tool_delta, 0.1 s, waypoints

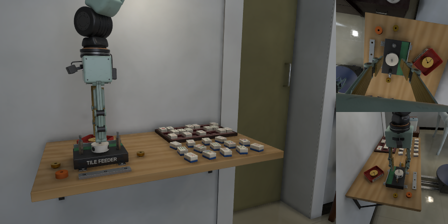R -225 209 782, 0 100 0, -36 0 93, 68. Camera 312, 0 18 98, 100 0 0

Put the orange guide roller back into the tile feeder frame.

R507495468500500499500
